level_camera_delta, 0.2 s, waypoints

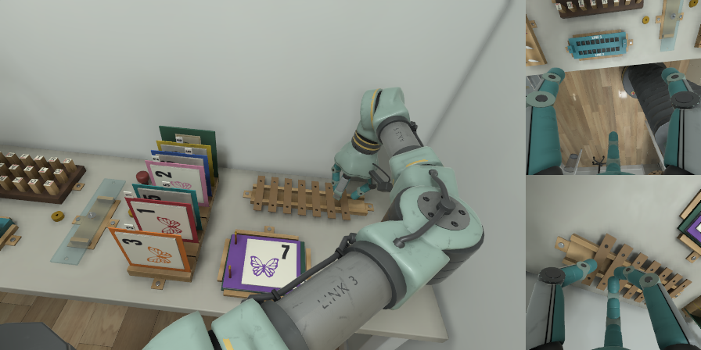R 219 528 473, -9 100 1, -99 -9 9, 21, tips 0 -36 147, 8 5 146, -8 5 147. L -608 267 290, 0 100 0, 95 0 32, 142, tips 0 82 147, 71 -41 147, -71 -41 147. Base. Camera 595, 4 71 70, 100 -5 0

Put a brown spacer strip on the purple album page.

R512514518500500489501t500500500i500500500m500500500 L500500500500500500500 B500500500
